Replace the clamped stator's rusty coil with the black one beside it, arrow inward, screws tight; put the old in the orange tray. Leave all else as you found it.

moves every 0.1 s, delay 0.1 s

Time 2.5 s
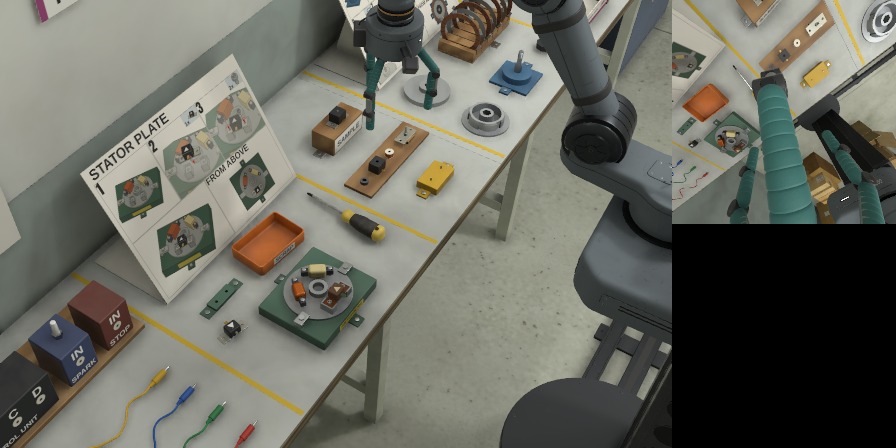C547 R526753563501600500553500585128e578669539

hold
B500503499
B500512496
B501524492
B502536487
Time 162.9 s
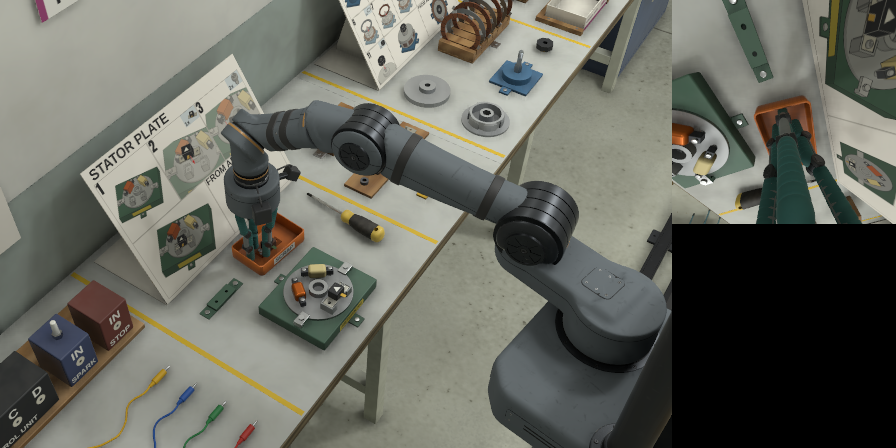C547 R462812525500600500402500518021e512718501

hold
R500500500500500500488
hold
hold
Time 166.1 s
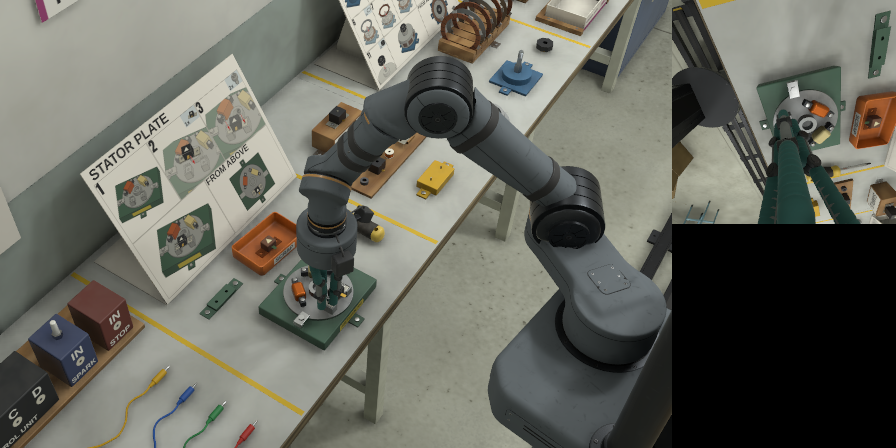C547 R497800487500600500400500507011e535682483

hold
R500501501
R501502501
R501503501
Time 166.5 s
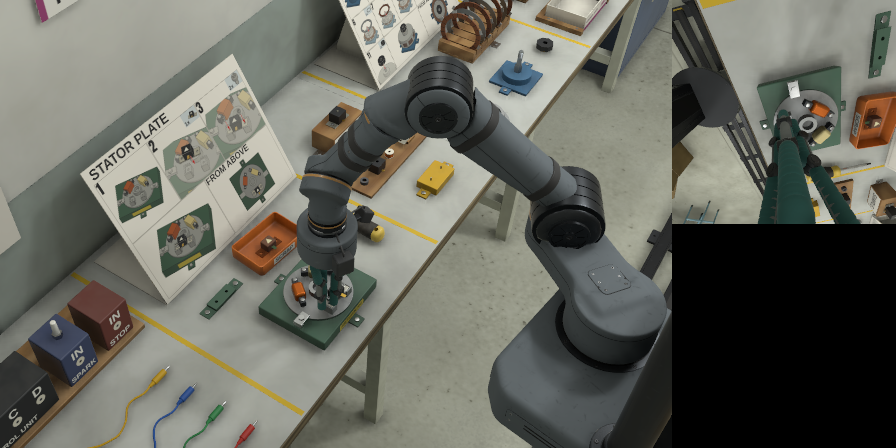C547 R497801487500600500400500507011e535682483

R501503500
R500503500
R500504500
R500504500
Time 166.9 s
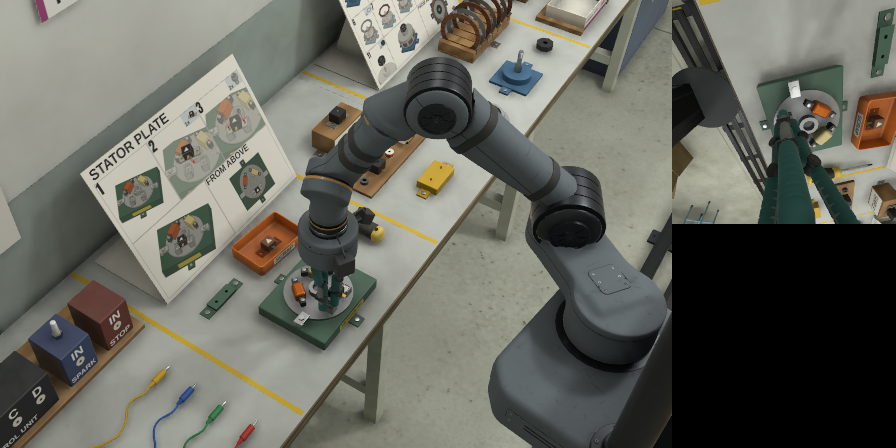C547 R497802487500600500400500507011e535683483

hold
hold
hold
R500500499500500500507
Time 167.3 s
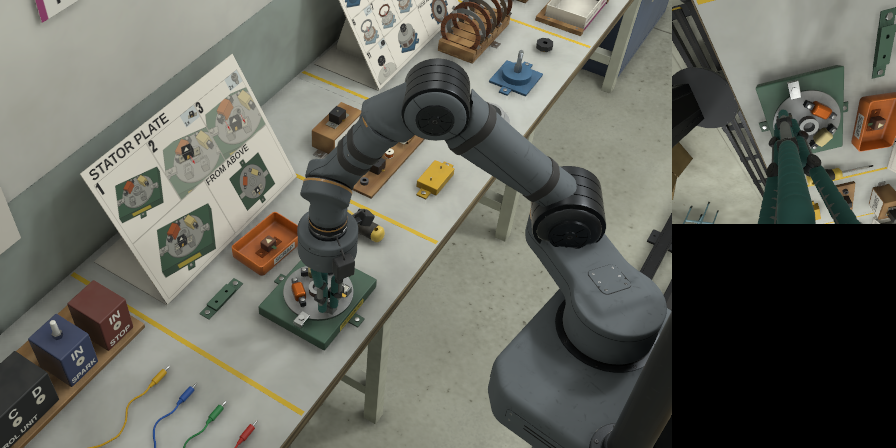C547 R497803487500600500400500507011e534683483

hold
R499500500
hold
R499498500
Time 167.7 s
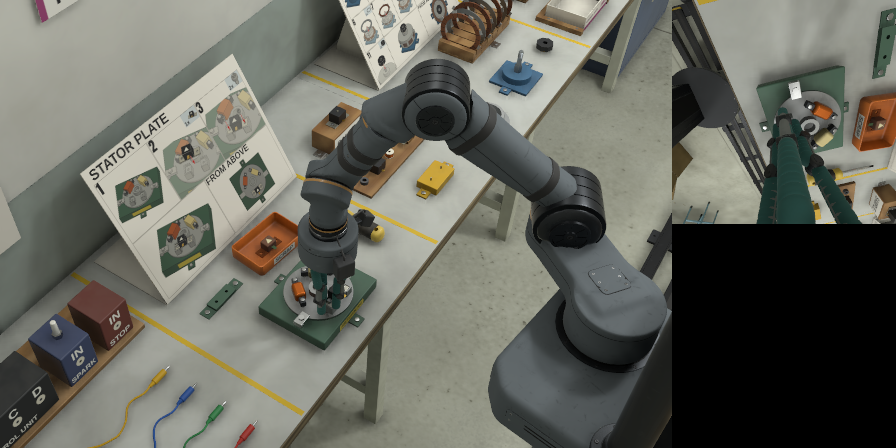C547 R497803487500600500400500507018e534683483

R500490500
R501481501
R502478505
R505481511500500499538
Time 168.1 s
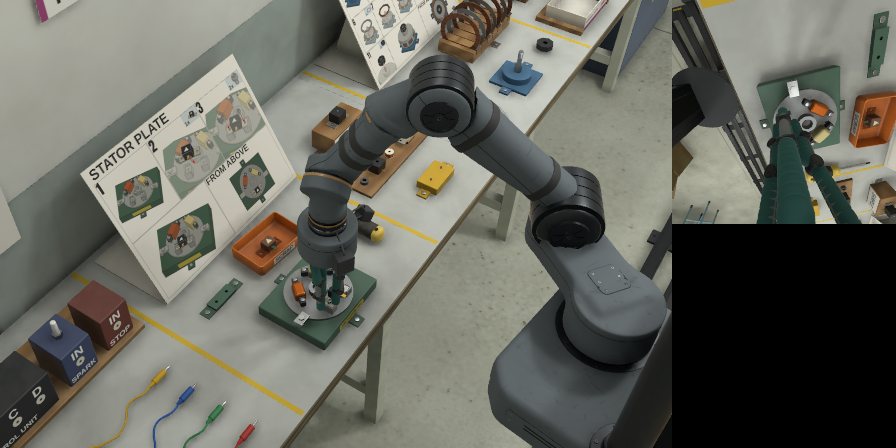C547 R497797487499600500400499507018e538680483

R511490526
R517497540
R522500550
R523500553500501501500
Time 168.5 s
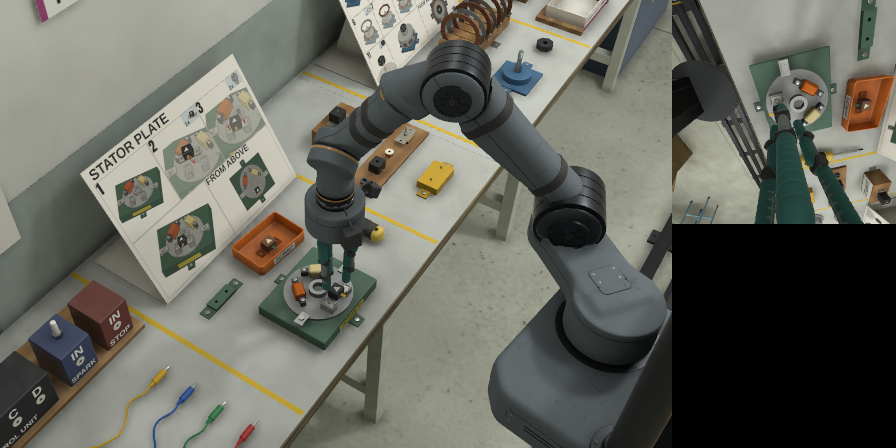C547 R503793500500600500400500507038e544678492

R522500553501504502500
R522500553501509504500
R522500554500520510500
R521500552498531516500
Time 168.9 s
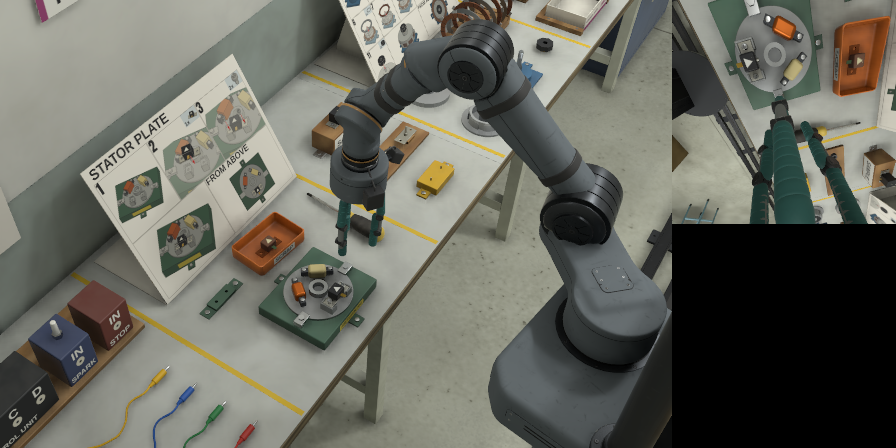C547 R512794523495600500402495517056e555679505

R517499540494535520500
R511499527489534522500
R505499515482534523500
R500499506475535524500
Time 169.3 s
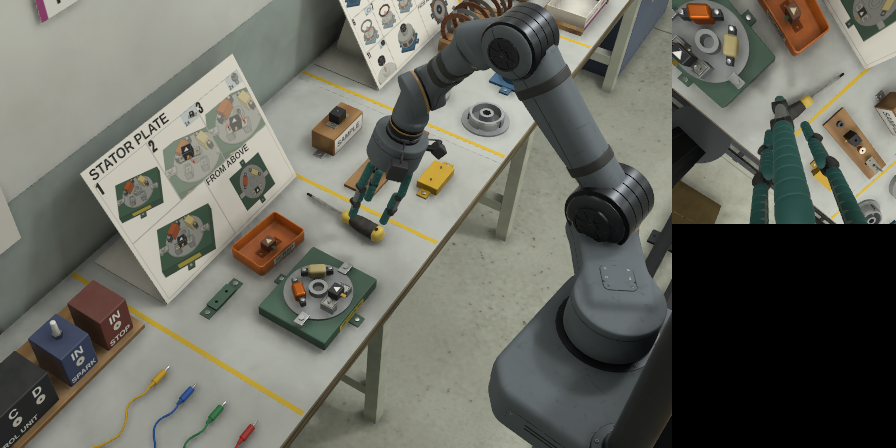C547 R518794538466594497427476564056e574681515

R497498500471536524500
R496497499469537522500
R496496499467539518500
R496497499466540516500
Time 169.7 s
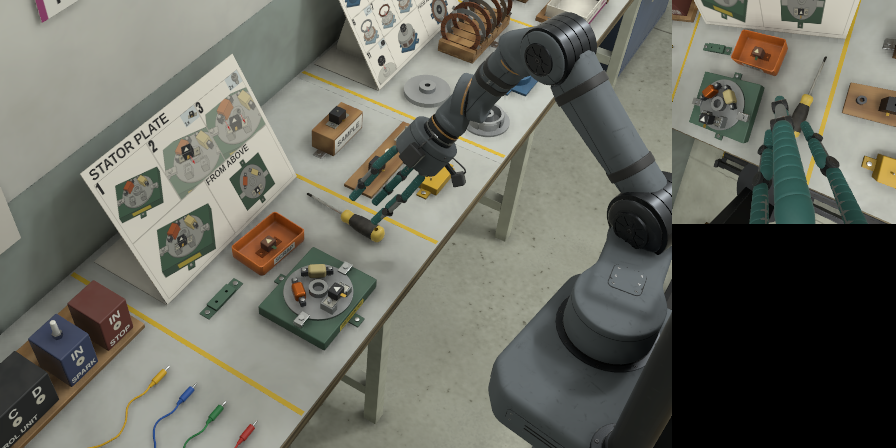C547 R517793539434575488479497598056e587691521

R497498499466540515500
R498498500467541514500
R498498500469542513500
R498499500471542514500
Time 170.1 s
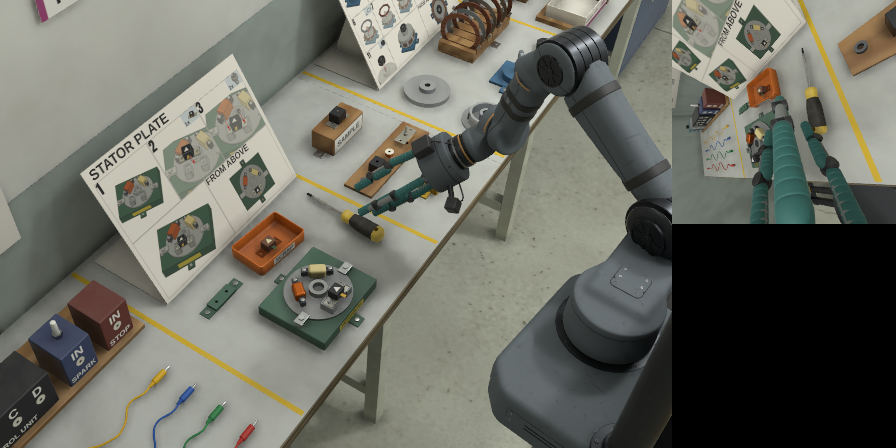C547 R516792539417556502533546583056e590696520

R498499502475543516500
R500500504479544517500
R501500504481541521500
R501499503483537526500
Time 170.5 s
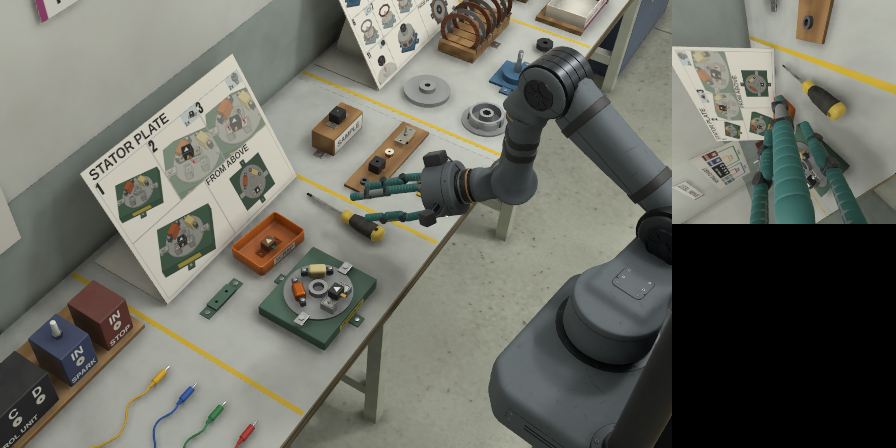C547 R516791541418543538554579529056e578703508

R500506502484530528500
R499517501485522529500
R499523500489514523500e471553489
R500522499495507512500e479540495
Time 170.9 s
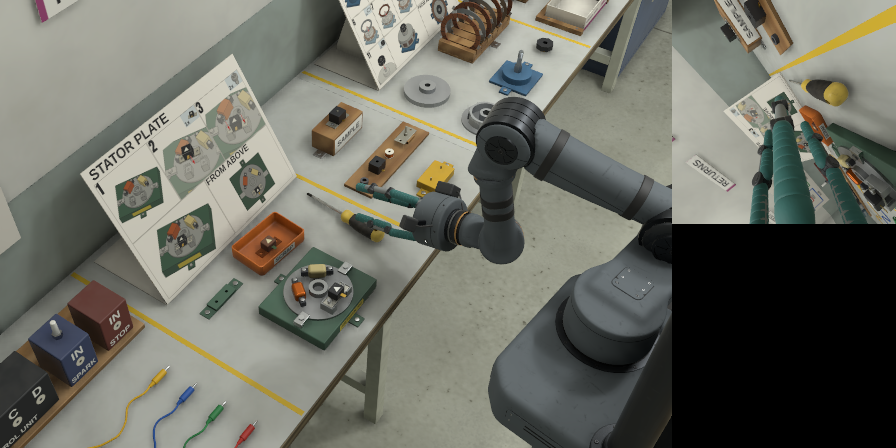C547 R516796542425523562522597490056e563723500

R499515499498502504500
hold
R500501499
hold
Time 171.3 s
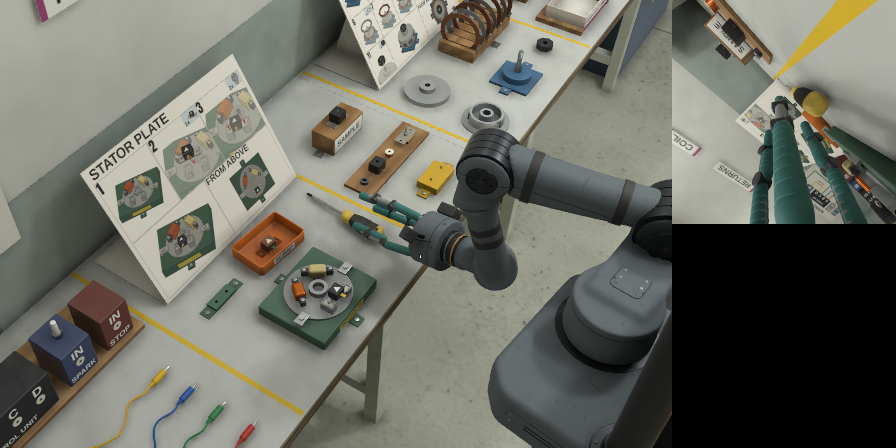C547 R516801542426520564515598486056e561728499

hold
R497503503
R494508506
R493515508
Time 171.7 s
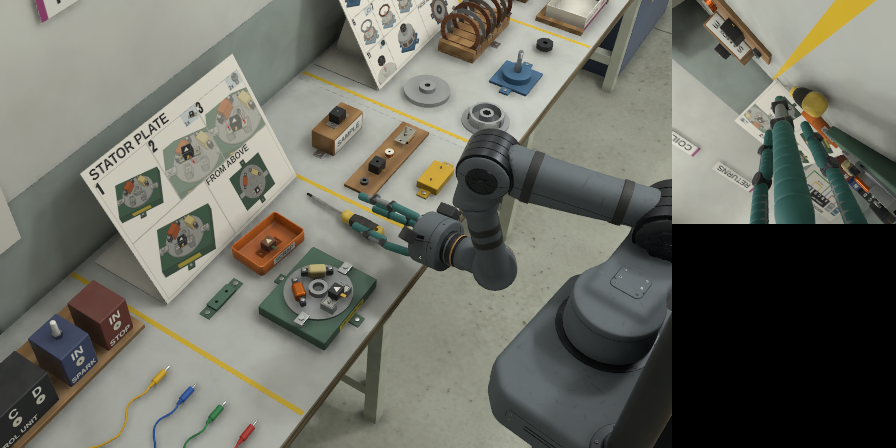C547 R515802542426520564515598487056e561730500

R495520506500500500500
R498518503
R500513501500500500466
R500507500
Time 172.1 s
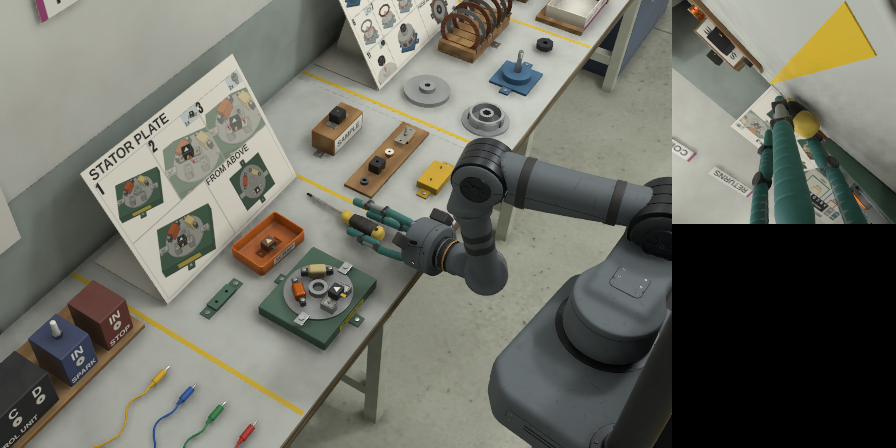C547 R513809545426520564515598487056e560737502

R500504500
R500502500
R500502500
R500503500
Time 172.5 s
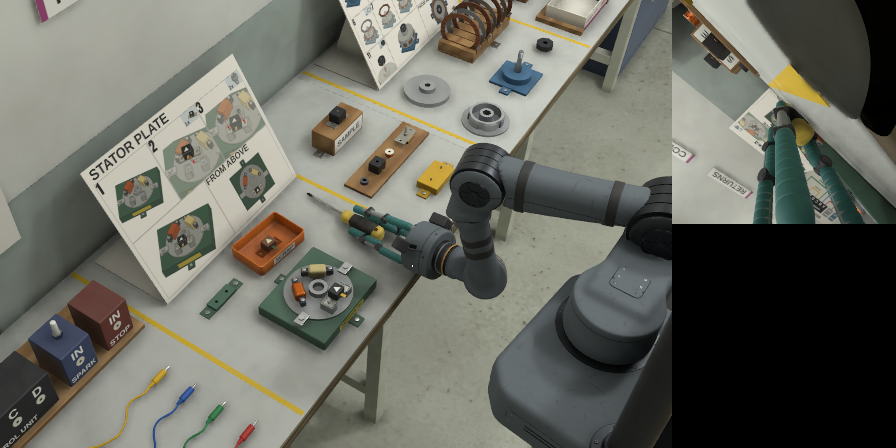C547 R513811545426520564515598487039e560738502

hold
hold
hold
hold
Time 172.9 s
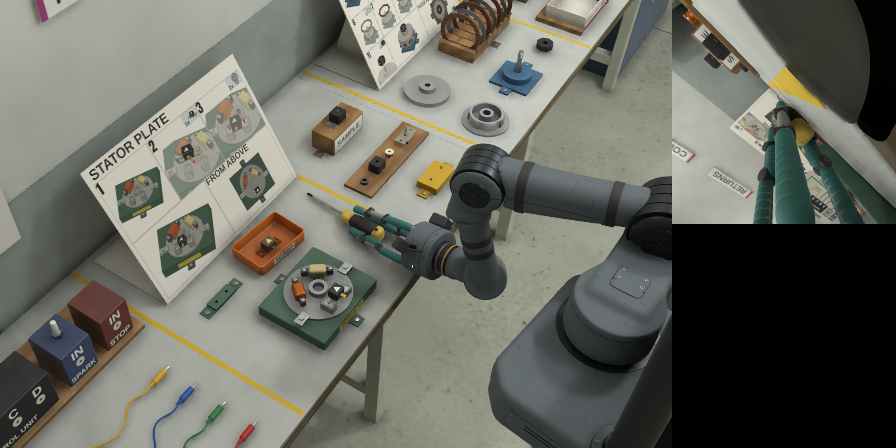C547 R513811545426520564515598487038e560738502

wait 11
R500496500
R500486500501500499500
R501469502504498495500
R502457504507495488500
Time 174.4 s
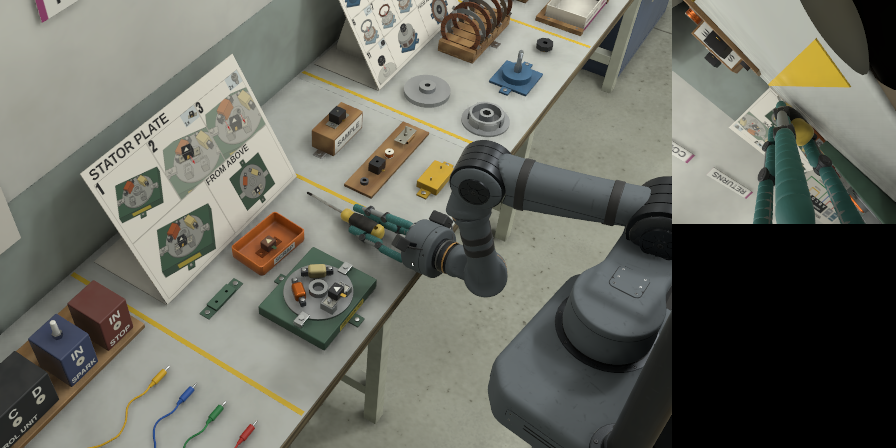C547 R513807545426521564517598488038e560731502

R503451509513489478500
R503453513519483471500
R505463517521478469500
R506474520522474471500e549448520
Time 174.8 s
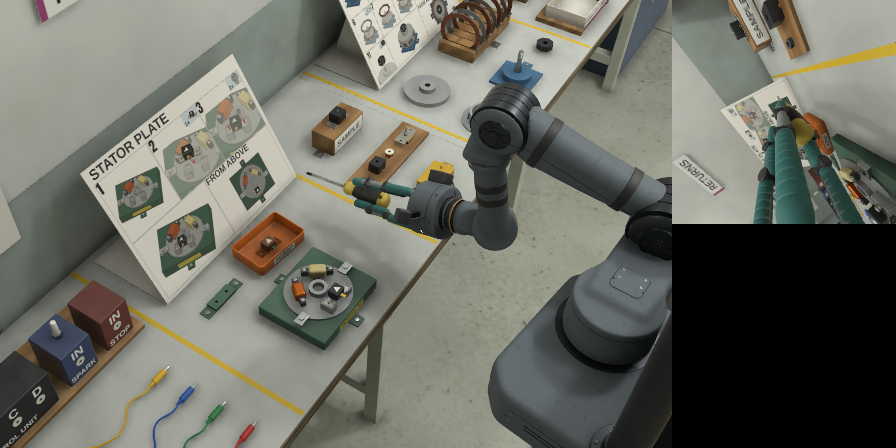C547 R515787549424534555549586515038e572700510

R505481523522469474500e550462521
R505482525522467476500e544472519
R503484526523465478500
R500484526525465480500
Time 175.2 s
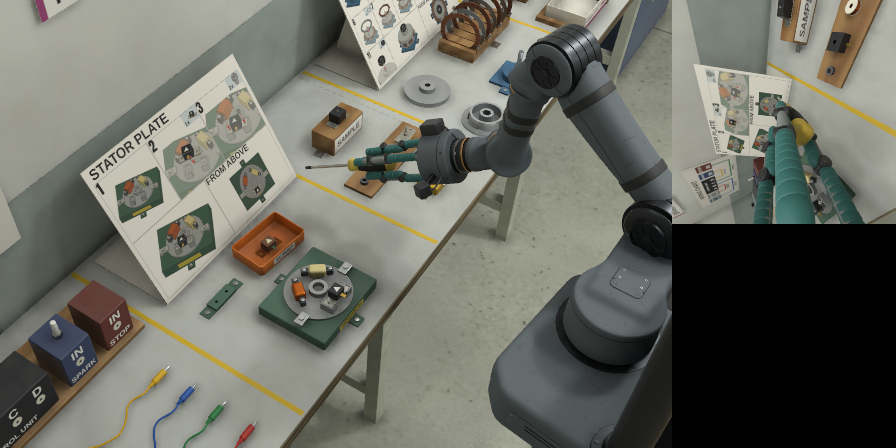C547 R516779558420550533557550565038e591687518

R497485524527465481500
R493485521528464482500
R490485517529464483500
R488485511529464484500
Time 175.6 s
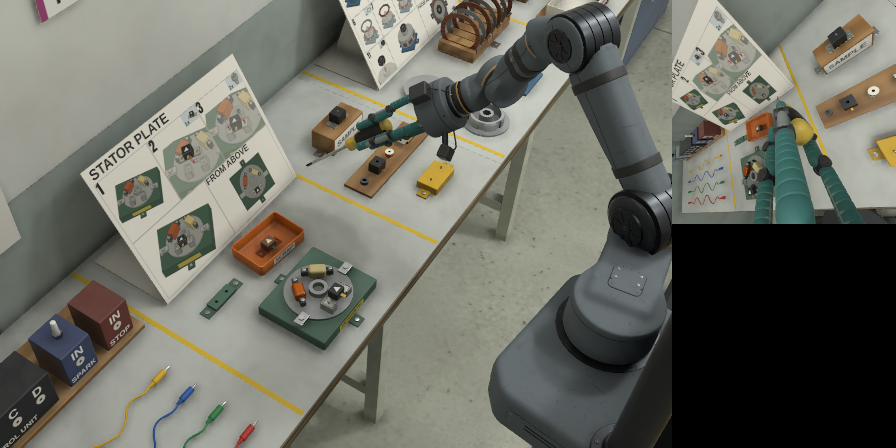C547 R514773568424563511519505598038e591684524

R488484496528463484500
R490484480528463483500
R491485462527462483500
R491486449525462483500
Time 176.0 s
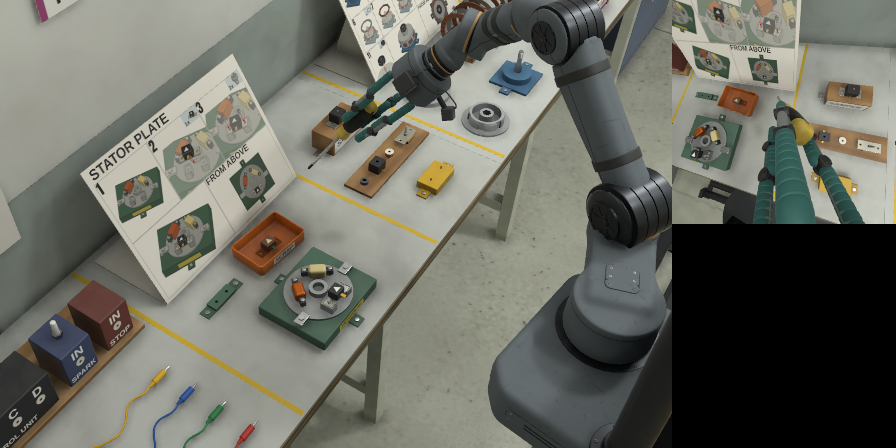C547 R510766564437578503462466586038e584678518

R490487442523462481500
R489489438521461480500
R488492437518461479500
R489494438515461479500
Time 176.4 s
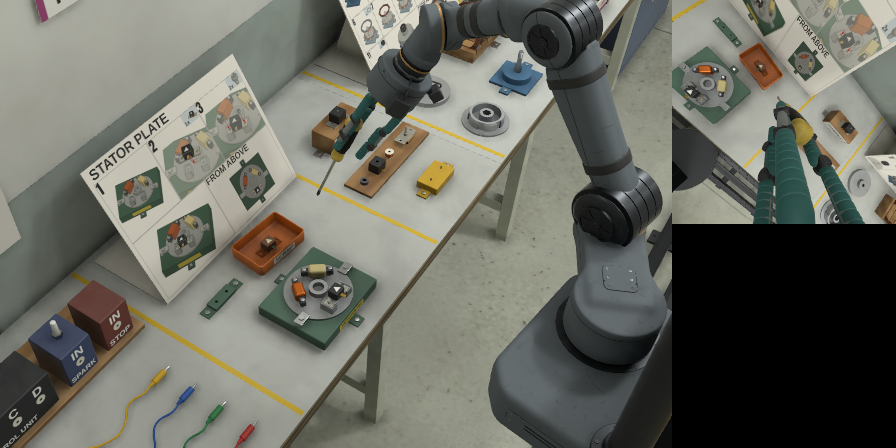C547 R506761540459591502415461536038e576669502

R491496441511459480500
R493498445506458482500
R496500452502461485500
R499502460499467489500
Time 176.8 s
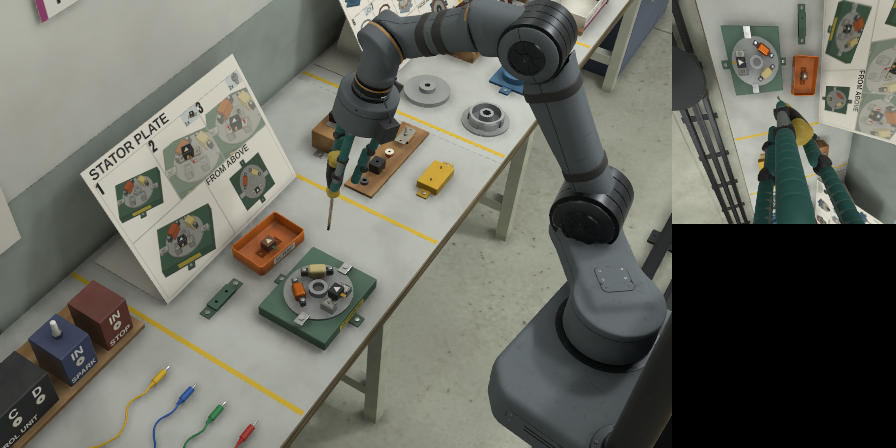C547 R503758518484599501404485475038e564668493

R501508473498479493500
R501512487499490497500
R501510496
hold
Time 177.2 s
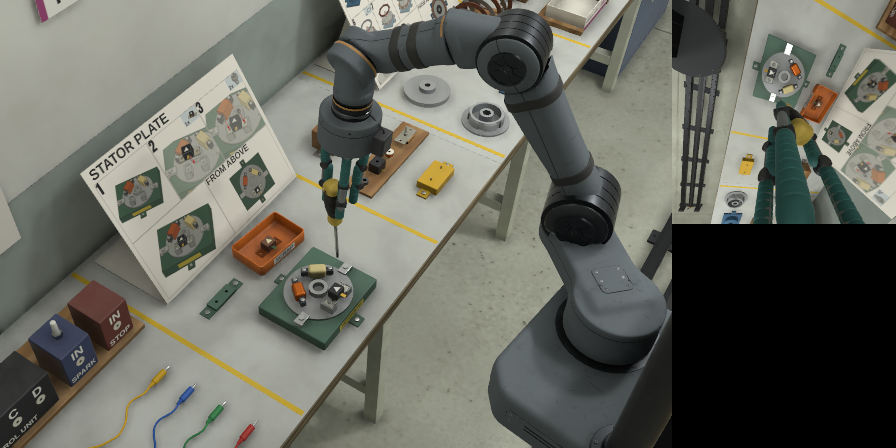C547 R503762509493600497413493451038e560669492

hold
hold
hold
hold
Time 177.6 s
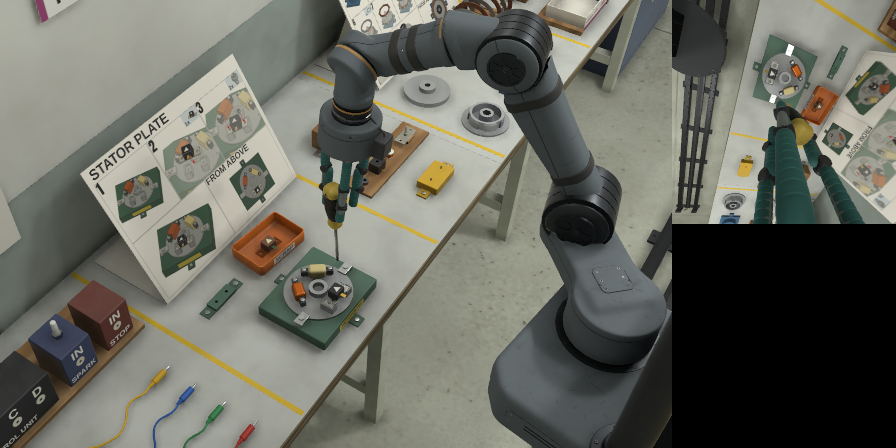C547 R503762509493600496413492451038e560669492

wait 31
R501500496500499500500
R502501492500498500500
R503501486500496500500
R504502481500495500500
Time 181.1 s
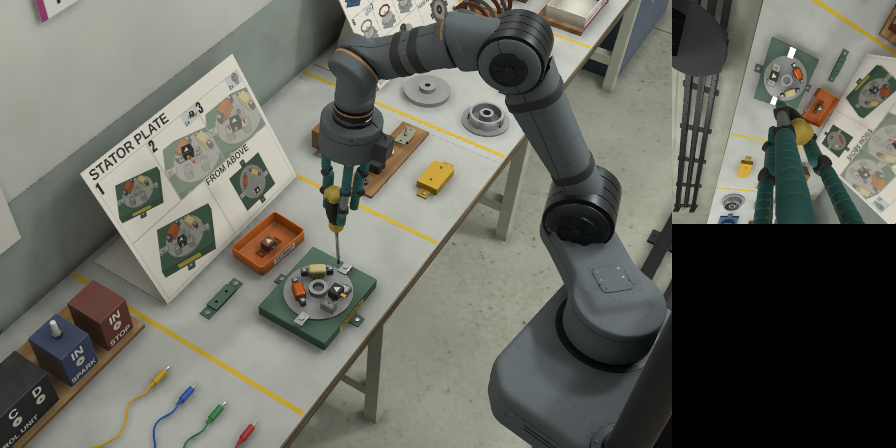C547 R504762505493600496415492448038e561668490

R504506480499495500500
R504508483499495500500
R503508490
R501506495
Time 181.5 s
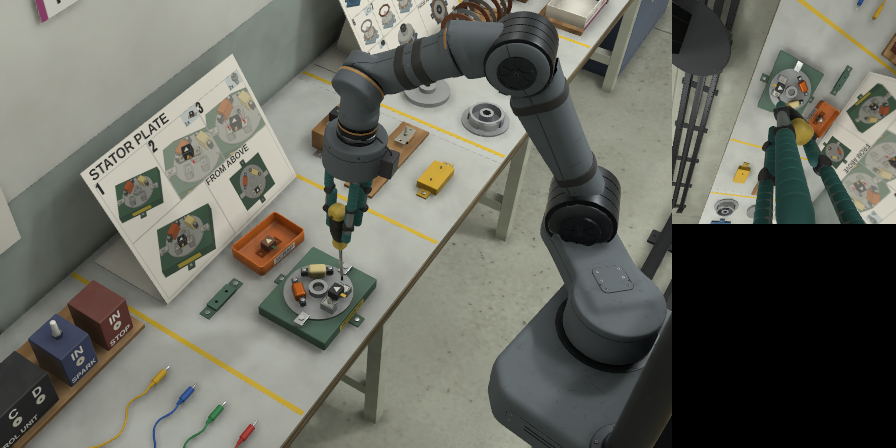C547 R505765498493600495419492443038e562668488

R501505498
R500504500500503500500
R500502499500522500500
R500501499499544500500
